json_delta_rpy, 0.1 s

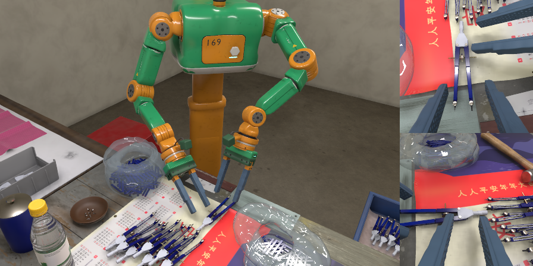R 455 -130 788, 75 34 -57, 43 -90 3, 35. L 425 -45 794, 33 -36 -87, -76 -65 -1, 52. Camera 1067 -247 1412, -83 16 -53, 18 98 1

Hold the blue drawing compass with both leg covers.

{"left": {"position": {"x": 0.3, "y": -0.8, "z": -0.6}, "rotation": {"roll": -0.2, "pitch": 0.1, "yaw": 0.2}, "grip": 0.61}}
